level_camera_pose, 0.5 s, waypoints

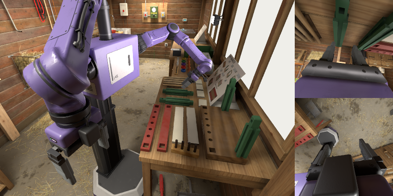R -144 310 232, 0 100 0, -48 0 -88, 94. L 266 540 1042, -61 78 12, -21 -1 -98, 52. Base. Camera 638, -1 53 85, 100 2 0
R464578308500600500452500412094 L566635510439578512479499402052 B500500500

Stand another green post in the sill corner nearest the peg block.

L567636516435574514479500402052
